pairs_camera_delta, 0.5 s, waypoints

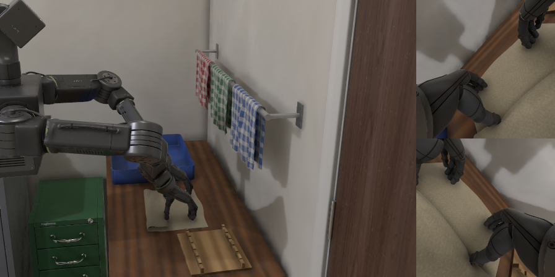R -93 247 1609, -7 95 31, 94 -3 33, 63, tips 13 1 105, 18 76 105, 3 76 105, -11 77 102, -23 78 91. L -111 196 1753, -8 94 32, -99 -5 -11, 62, tips 12 -2 105, 18 -76 105, 3 -77 105, -11 -77 102, -23 -78 91. Base. Camera 781, 2 -94 -33

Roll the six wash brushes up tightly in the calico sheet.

R: position x=+0 y=+3 z=+0 rotation rx=+0.8 ry=+0.5 rz=-1.6 grip=-1 thumb thumb_x=-1 thumb_y=+1 thumb_z=+0 index index_x=+0 index_y=-1 index_z=+0 middle middle_x=+0 middle_y=-1 middle_z=+0 ring ring_x=+0 ring_y=-1 ring_z=+0 little little_x=+0 little_y=+0 little_z=+0 | L: position x=-1 y=+3 z=+2 rotation rx=-0.1 ry=+0.7 rz=-2.0 grip=+1 thumb thumb_x=+0 thumb_y=+1 thumb_z=+0 index index_x=+0 index_y=+0 index_z=+0 middle middle_x=+0 middle_y=+0 middle_z=+0 ring ring_x=+0 ring_y=+1 ring_z=+0 little little_x=+0 little_y=+0 little_z=+0
